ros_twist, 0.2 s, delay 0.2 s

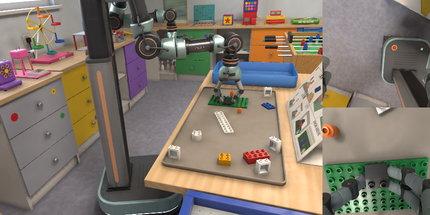R 430 -219 791, -1 2 -100, -91 41 1, 28, tips 0 -22 144, 12 23 146, -12 23 146. L 242 281 862, 0 0 -100, 0 -100 0, 126, tips 0 75 145, 12 -74 147, -12 -74 147. Base. Camera 141 -1199 1222, 1 91 -42, 100 -4 -6

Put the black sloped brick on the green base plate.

right_twist: {linear: {x: -0.002, y: 0.000, z: 0.026}, angular: {x: 0.00, y: 0.00, z: 0.00}}
right_gripper: {position: 0.044}
right_thumb: {thumb_x: 0.000, thumb_y: -0.035, thumb_z: 0.000}
right_index: {index_x: 0.000, index_y: 0.028, index_z: 0.000}
right_middle: {middle_x: 0.000, middle_y: 0.028, middle_z: 0.001}
left_twist: {linear: {x: 0.000, y: 0.000, z: 0.000}, angular: {x: 0.00, y: 0.00, z: 0.00}}
left_gripper: {position: 0.126}
left_thumb: {thumb_x: 0.000, thumb_y: 0.000, thumb_z: 0.000}
left_index: {index_x: 0.000, index_y: 0.000, index_z: 0.000}
left_middle: {middle_x: 0.000, middle_y: 0.000, middle_z: 0.000}
cmd_vel: {linear: {x: 0.000, y: 0.000}, angular: {z: 0.00}}
